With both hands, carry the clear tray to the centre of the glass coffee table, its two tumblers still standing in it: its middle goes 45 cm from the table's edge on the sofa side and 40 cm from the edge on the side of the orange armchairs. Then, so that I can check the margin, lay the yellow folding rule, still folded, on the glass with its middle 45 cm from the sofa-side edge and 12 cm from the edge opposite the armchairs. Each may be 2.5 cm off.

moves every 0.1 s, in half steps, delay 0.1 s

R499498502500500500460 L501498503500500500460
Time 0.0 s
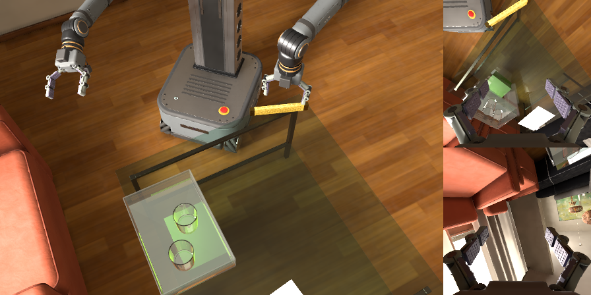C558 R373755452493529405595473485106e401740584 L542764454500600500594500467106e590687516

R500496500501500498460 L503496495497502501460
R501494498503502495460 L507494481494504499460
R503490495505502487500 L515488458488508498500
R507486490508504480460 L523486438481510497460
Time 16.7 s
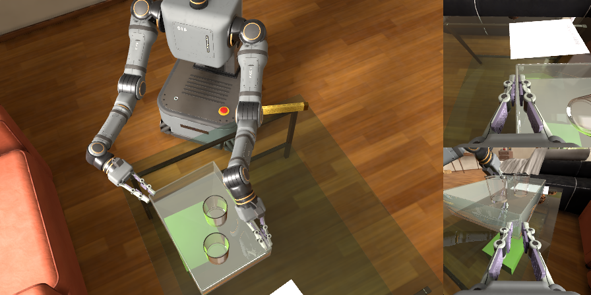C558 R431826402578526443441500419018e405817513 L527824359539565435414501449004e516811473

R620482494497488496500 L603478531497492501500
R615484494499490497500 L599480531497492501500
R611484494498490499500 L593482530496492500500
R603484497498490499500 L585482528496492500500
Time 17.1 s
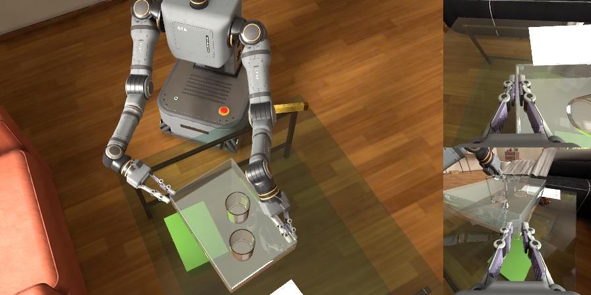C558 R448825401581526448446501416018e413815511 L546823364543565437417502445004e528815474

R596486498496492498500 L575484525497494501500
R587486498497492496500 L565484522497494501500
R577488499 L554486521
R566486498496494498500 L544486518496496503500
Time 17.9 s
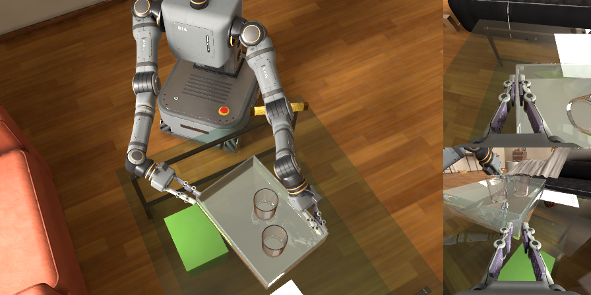C558 R468825399585526454452500412018e422808507 L569822369547565440421502439004e544816478

R525486504 L496484507
hold
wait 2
R516488504 L485488503
R516498504e505498496 L485496503e496514500
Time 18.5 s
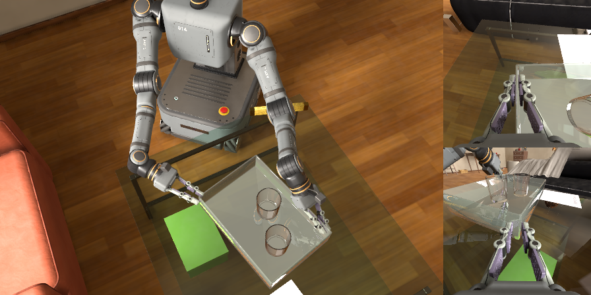C558 R470825399585526454452500412018e422806507 L571822369548565441421502439004e545815479

R514514503e505514496 L485512503e496530500
R514530503e505530496 L485530503e496546500
R514536503e505540496 L485536503e496554500
R516526504e505534496 L485528503e496546500
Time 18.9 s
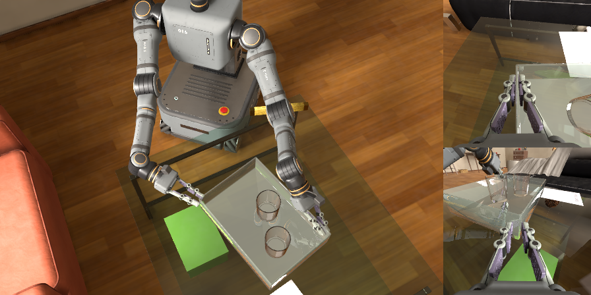C558 R470830399585526454452500412018e422809507 L571827369548565441421502439004e545819479

R515508506e504520497
R515494506e504504497
Re506496497
hold
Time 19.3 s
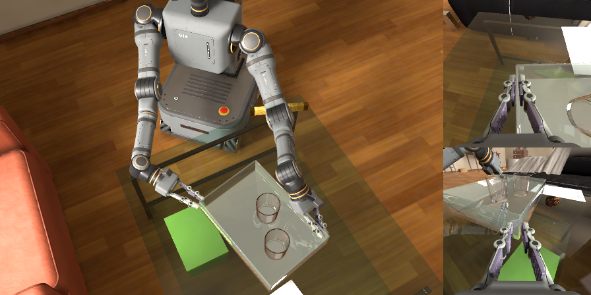C558 R470834399585526454452500412018e422814507 L571831369548565441421502439004e545824479

hold
hold
R516488504 L487486504
R516492504 L487492504
R516498504 L487496504
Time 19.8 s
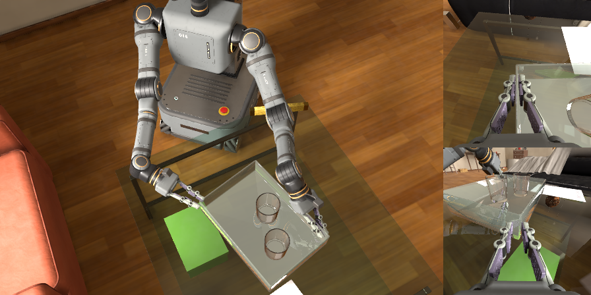C558 R470834399585526454452500412018e422814507 L571831369548565441421502439004e545824479

R514500503 L485500503
R514502503 L485502503
R513500505 L485502503
R515500506 L485500503499502502540
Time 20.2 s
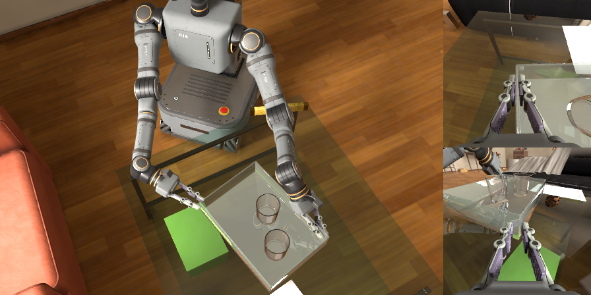C558 R470836399585526454452500412018e422814506 L571833369548564440421501438004e545825479

L485498503499502502540
R513500505 L487496503499502502540
R505500503500500500500 L496500503500502500540
hold
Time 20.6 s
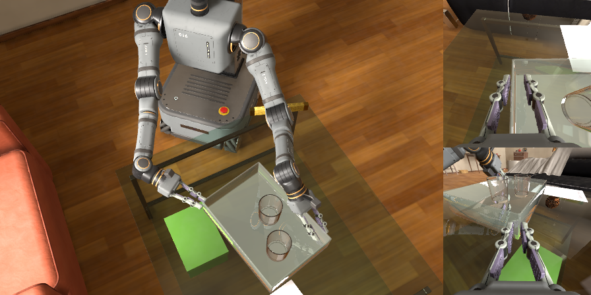C558 R471836399585525454453500412014e423813506 L569833370547564440421500439034e545826480

R501500503
hold
hold
hold
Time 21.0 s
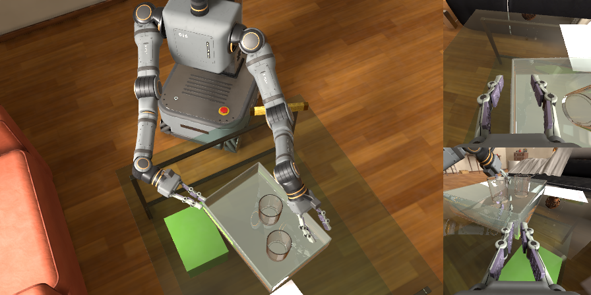C558 R471836399585524454453500412014e422812506 L569833370547564440421501439056e545826480

R500498504500500500500
hold
hold
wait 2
R501498503500500500540
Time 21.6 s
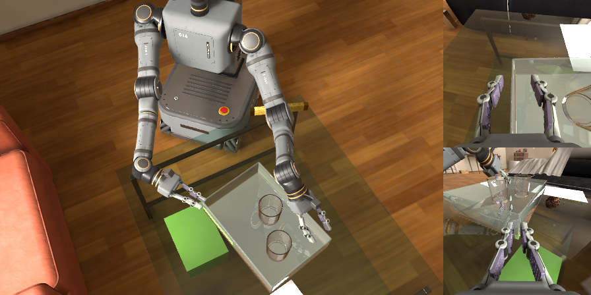C558 R471836399585524454453500412013e422813506 L569833370547565440421501439056e545826480

R501498503500500500540
R501498503500500500540
R498494504500500500535
R498494504
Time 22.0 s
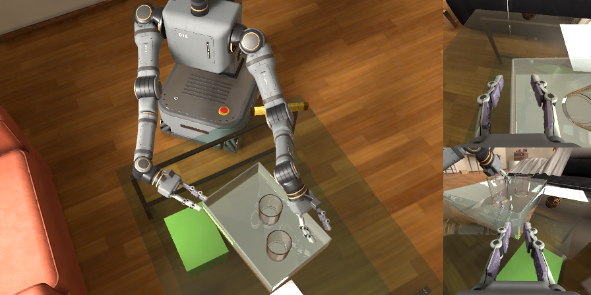C558 R471836399585524454453500412032e422812506 L569833370547565440421501439056e545826480

hold
hold
hold
hold
hold
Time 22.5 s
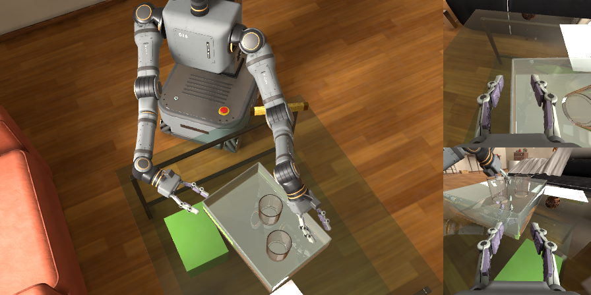C558 R471836399585525454453500412055e422812506 L569833370547565440421501439056e545826480

hold
R497496505
hold
hold
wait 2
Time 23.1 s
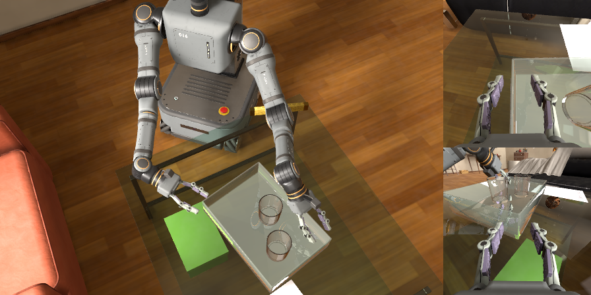C558 R471836399585525454453500412055e422813506 L569833370547565440421501439056e545826480

R500494504 L499494502
R500488504e500490500 L499490502e498492499
R500480504e498480499 L499480502e498484499
R501472503e499468497 L499472502e498474499
R500464504e498460499 L499462502e498466499
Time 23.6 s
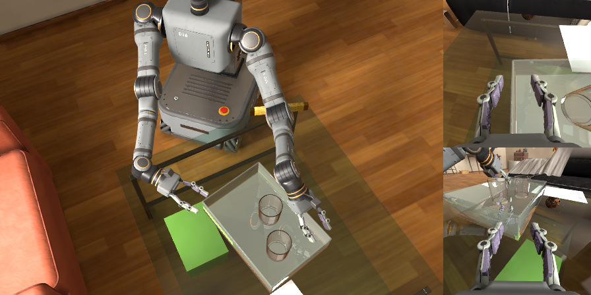C558 R471834399586525454453500412055e422812506 L569832370547564440421501439056e545825480

R498454504e498454499 L501454503e498456499
R500444504e500448500 L501444503e498448499
R500438504e500446500 L501438503e497444496
R500434504e502448501 L499434502e496442495
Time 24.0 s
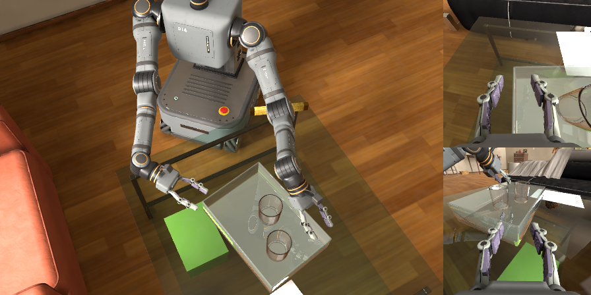C558 R471825399585525454453500412055e422803506 L569823370547565440421501439056e545816480

R500434504e500448500 L499434502e496442495
R498438504e500446500 L499438502e497444496
R500442504e498446499 L499442502e496446498
R498444504e498446499 L499444502e496446498
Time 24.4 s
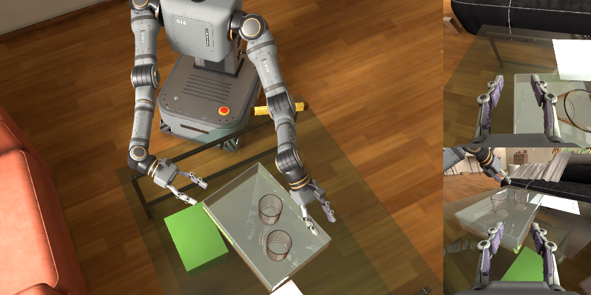C558 R471816399585525454453500412055e423797506 L569814370547565440421501439056e545809479

R500446504e498446499 L499446502e496448498
R500448504e498446499 L499448502e498448499
R500446504e498444499 L499446502e498448499
R500444504e498444499 L499446502e498446499
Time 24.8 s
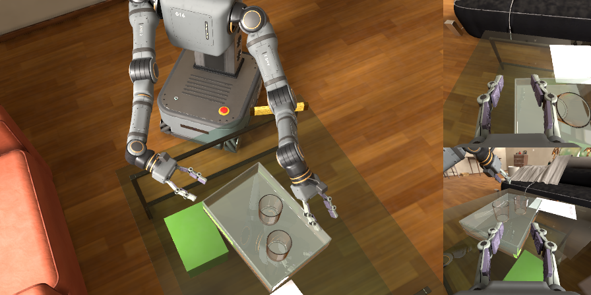C558 R471808399585525454453500412055e423789506 L569806370547565440421501439056e545800479

R500442504e498444499 L499442502e496444498
R498442504e498444499 L499442502e496446498
R498448504e498446499 L499446502e498448499
R498448504e498446499 L499448502e498450499
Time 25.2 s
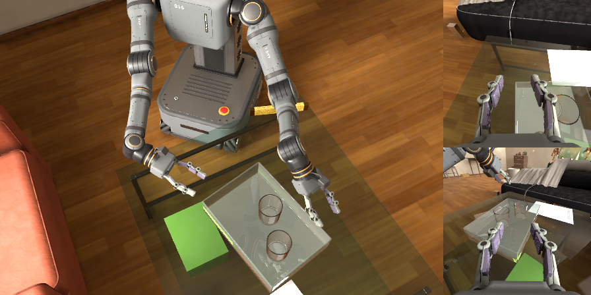C558 R471798399585525454453500412055e423778506 L569796370547565440421501439056e545790479

R499448506e498448499 L499448502e498450499
R499446506e498446499 L501446503e498448499
R499446506e498444499 L501446503e498446499
R500442504e498442499 L501442503e498444499
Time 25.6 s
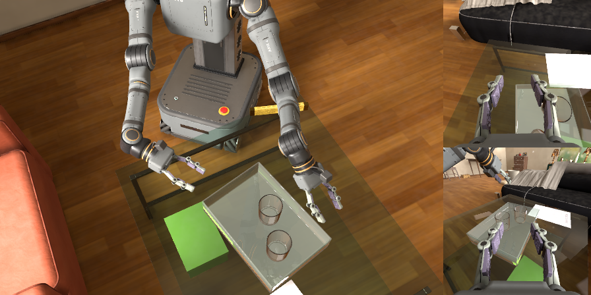C558 R471790399586525454453500412055e423770507 L569787370547565440421501439056e545781479

R500442504e498442499 L499442502e496444498
R500444504e498440499 L499444502e496446498
R500442504e498442499 L498442504e496446498
R500444504e498444499 L498444504e496446498
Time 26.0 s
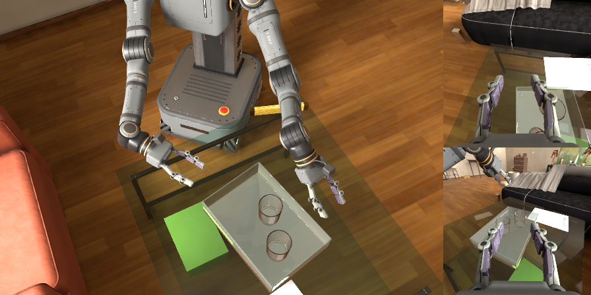C558 R471782399585525454453500412055e423763507 L569779370547565440421501439056e545774479

R497444505e498444499 L498446504e496448498
R499446506e498444499 L499444502e496446498
R499444506e498442499 L499444502e496446498
R500442504e498440499 L499442502e496444498
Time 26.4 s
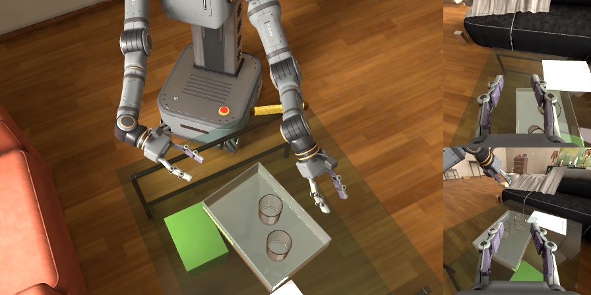C558 R471773399585525454453500412055e423754507 L569771370547565440421501439056e545766479

R500442504e498440499 L499444502e496444498
R499442506e498442499 L499442502e496444498
R499444506e498440499 L499442502e496444498
R499442506e498440499 L498440504e496444498
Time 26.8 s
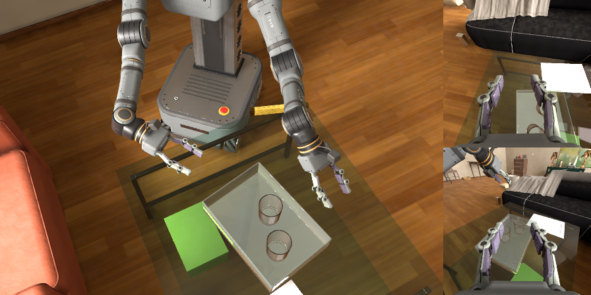C558 R471764399585525454453500412055e423745507 L569762369547565440421501439056e545757479

R499442506e499440497 L500442504e496444498
R497442505e498440499 L500444504e496444498
R499444506e499438497 L501444503e496444498
R499448506e497436496 L499448502e496446498
